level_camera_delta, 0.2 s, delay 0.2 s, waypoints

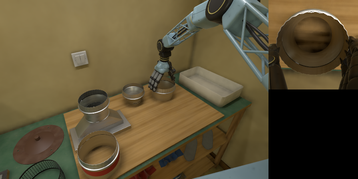R 180 594 931, 0 100 0, -87 0 -49, 152, tips 0 -99 172, 30 91 178, 0 95 176, -30 90 178. Camera 709, -2 57 82, 100 4 0

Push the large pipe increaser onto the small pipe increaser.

R488427490500500500500t500531511i500484506m500481507r500487505
